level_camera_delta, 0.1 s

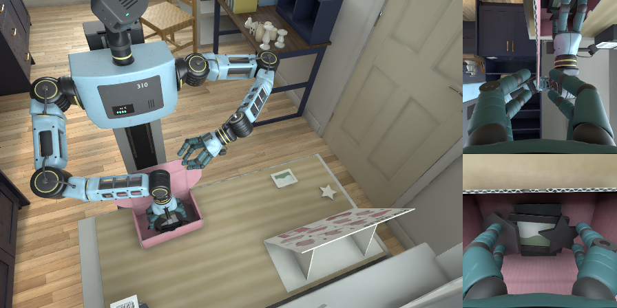R -163 987 497, 0 100 0, -91 0 -41, 106, tips 19 -62 130, 19 60 131, -19 61 131, -19 -65 130. L -93 782 607, -81 46 -36, 41 -1 -91, 26, tips 19 21 131, 19 -21 131, -19 -21 131, -19 21 131. Base. Camera 1051, 6 77 63, 100 -8 0

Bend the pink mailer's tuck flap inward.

R500499500500500500506t500489497i500513496m500512496r500491497 L479509492500499500500t500501500i500501500m500501500r500500500 B500500500
